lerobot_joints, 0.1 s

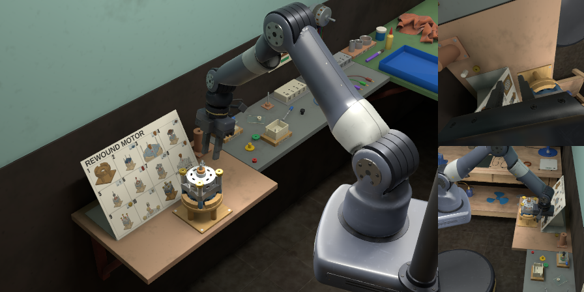R joints 28 60 71 18 53 -107, 545 -199 107, 7 25 -97, -92 38 3, 33. Torso joints 496. Base. Camera 54 1064 1189, 27 -74 -62, -94 -34 -1
{"j1.pos": 28.5, "j2.pos": 60.1, "j3.pos": 71.4, "j4.pos": 18.4, "j5.pos": 53.2, "j6.pos": -107.3, "grip.pos": 30, "t1.pos": 495.5, "forward.pos": 0.0, "left.pos": 0.0, "turn_left.pos": 0.0}

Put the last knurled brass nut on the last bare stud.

{"j1.pos": 31.2, "j2.pos": 67.5, "j3.pos": 61.3, "j4.pos": 19.3, "j5.pos": 57.4, "j6.pos": -113.6, "grip.pos": 30, "t1.pos": 495.6, "forward.pos": 0.0, "left.pos": 0.1, "turn_left.pos": 0.0}
